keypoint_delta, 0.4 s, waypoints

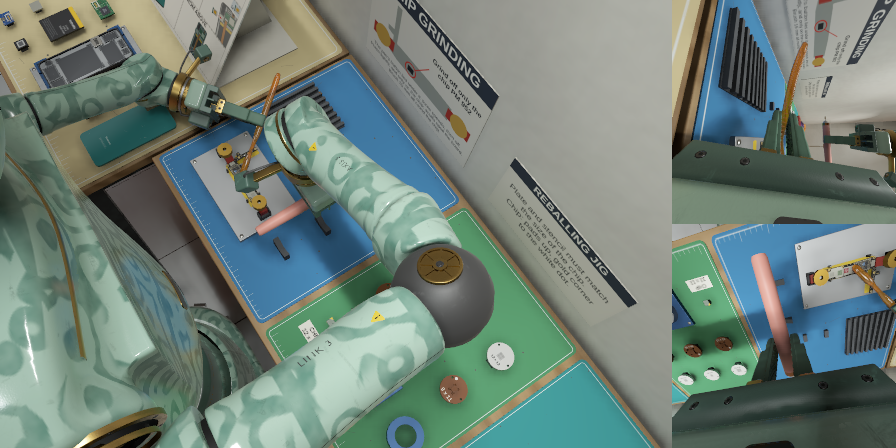R -10 848 379, 6 100 4, -54 0 84, 19. L -108 930 567, 95 16 -27, 4 -92 -39, 9. Base. Camera 990, 3 93 37, 100 -3 0

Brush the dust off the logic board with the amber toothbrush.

R499500500490500515510500484 L494501501500510501501493495 B500500500
